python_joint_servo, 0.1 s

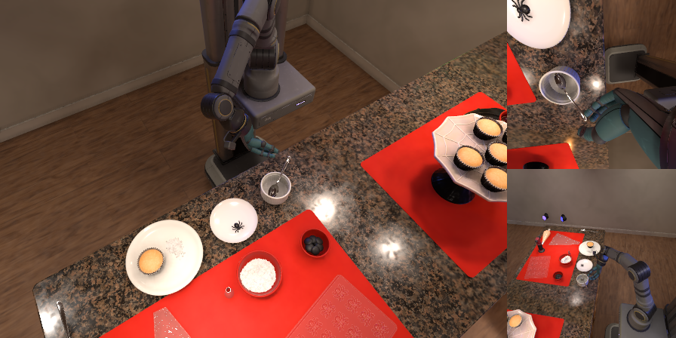R joints 35 16 -18 103 41 81 81, 405 -194 119, 72 63 -29, -40 2 -92, 20, tips 13 23 105, 18 56 106, 4 56 105. Torso joints 539. Camera 786 -526 821, -44 30 -85, 55 84 2
arm.servo_j([0.613, 0.284, -0.321, 1.796, 0.717, 1.409, 1.415])
arm.gripper.move(0.020)
arm.move_thumb(0.013, 0.023, 0.105)
arm.move_index(0.018, 0.056, 0.106)
arm.move_middle(0.004, 0.056, 0.105)
torso.move(0.539)

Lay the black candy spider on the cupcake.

arm.servo_j([0.567, 0.289, -0.321, 1.667, 0.576, 1.399, 1.423])
arm.move_thumb(0.013, 0.023, 0.104)
arm.move_index(0.019, 0.056, 0.105)
